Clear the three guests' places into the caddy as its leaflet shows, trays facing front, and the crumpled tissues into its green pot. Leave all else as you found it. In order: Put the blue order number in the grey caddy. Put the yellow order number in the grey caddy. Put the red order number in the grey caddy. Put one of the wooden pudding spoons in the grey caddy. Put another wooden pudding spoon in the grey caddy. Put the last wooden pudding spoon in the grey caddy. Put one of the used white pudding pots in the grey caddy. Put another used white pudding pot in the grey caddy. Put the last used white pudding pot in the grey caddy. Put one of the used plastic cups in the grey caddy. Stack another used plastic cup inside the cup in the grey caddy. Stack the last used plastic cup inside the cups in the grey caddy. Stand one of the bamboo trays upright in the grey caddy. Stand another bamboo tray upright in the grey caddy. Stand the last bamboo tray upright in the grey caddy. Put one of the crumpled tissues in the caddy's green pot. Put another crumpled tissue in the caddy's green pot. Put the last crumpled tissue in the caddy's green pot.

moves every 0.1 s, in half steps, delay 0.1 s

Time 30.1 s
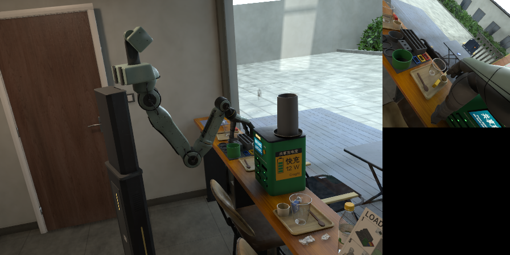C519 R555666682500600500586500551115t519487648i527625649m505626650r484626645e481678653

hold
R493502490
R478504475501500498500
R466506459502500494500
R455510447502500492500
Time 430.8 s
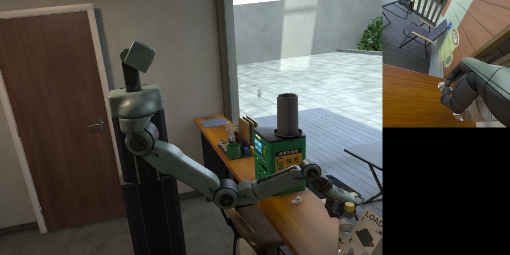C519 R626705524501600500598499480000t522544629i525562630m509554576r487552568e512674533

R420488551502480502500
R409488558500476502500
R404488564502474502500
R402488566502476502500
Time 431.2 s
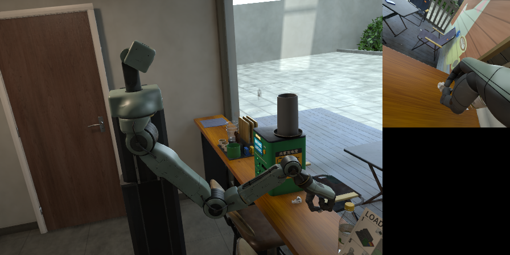C519 R605702537502600500600498499000t522544629i525562630m509554576r487552568e499686536

R402488566502474502500
R402490566502474502500
R404488566502474502500
R411488562502476502500
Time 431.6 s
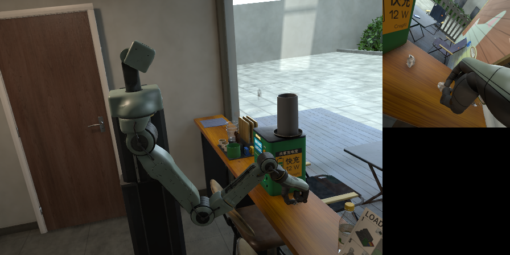C519 R586699550503600500599497515000t522544629i525562630m509554576r487552568e485694540

R419490557502478502500
R432492551500482502500
R443494544500484502500
R454494535502486502500
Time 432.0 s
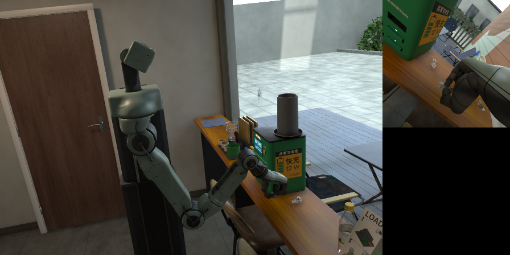C519 R568697563503600500595497531000t522544629i525562630m509554576r487552568e476698542

R463496526502490502500t501507497
R480498516502494502500
R493500505
R500500500
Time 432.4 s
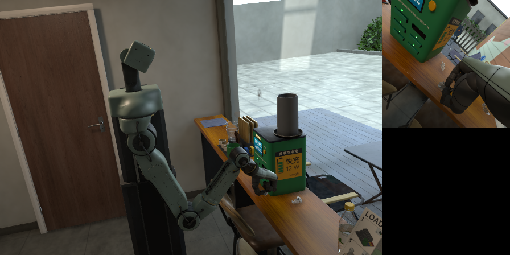C519 R563696567502600501593497536000t522544629i525562630m509554576r487552568e474699543

hold
hold
B497500500
B491500500
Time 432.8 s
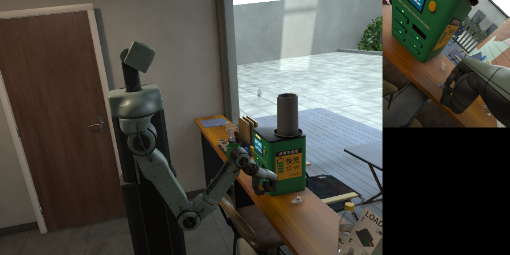C519 R563696567502600502593498536000t522544629i525562630m509554576r487552568e474699543

B484500500
B477500500
B471500499
B466500499
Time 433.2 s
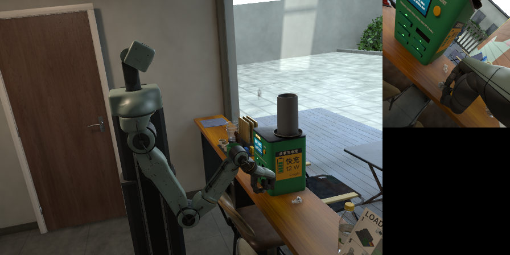C519 R561696577502600502593498536000t522544629i525562630m509554576r487552568e472699553

B460500499
B455500499
B451500499
B447500499
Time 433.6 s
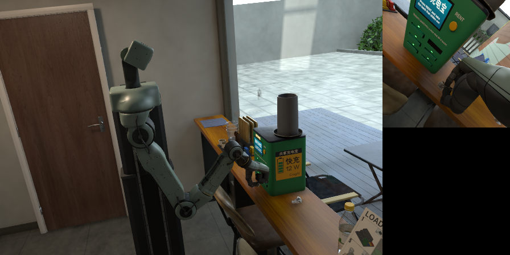C519 R558696593502600502593498536000t522544629i525562630m509554576r487552568e469699572

B443500499
B440500498
B439500498
B438500499
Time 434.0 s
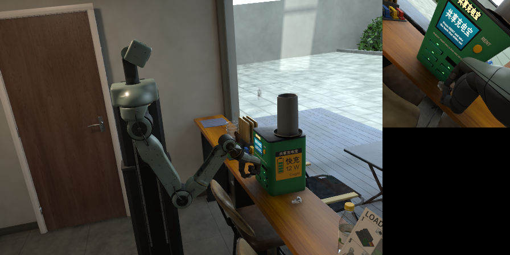C519 R553696621502600502594498535000t522544629i525562630m509554576r487552568e464699598

B437500499
B437500499
B438500498
B439500498
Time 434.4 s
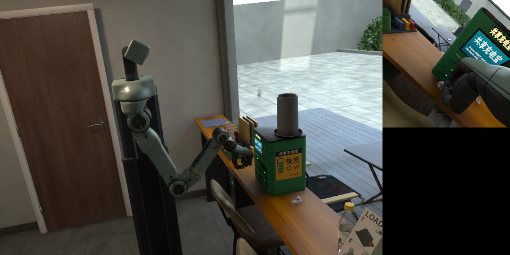C519 R549696645502600501594498535000t522544629i525562630m509554576r487552568e459699625

B442500499
B445500499
B448500499
B452500499
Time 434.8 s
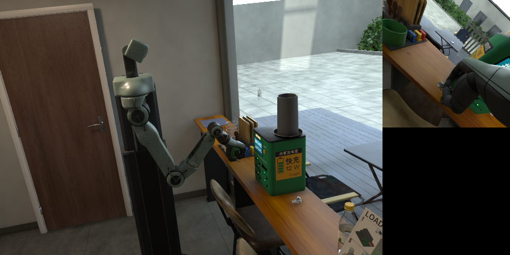C519 R544696670502600501594498535000t522544629i525562630m509554576r487552568e454699650

B457500499
B462500499
B468500499
B473500500
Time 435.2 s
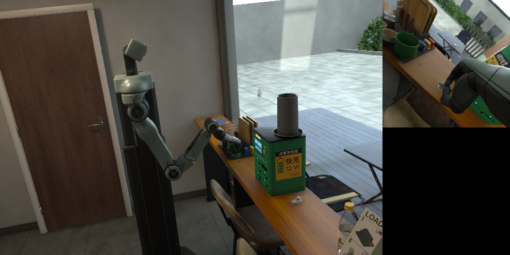C519 R541696689502600501594498534000t522544629i525562630m509554576r487552568e452699667

B480500500
B486500500
B493500500
hold
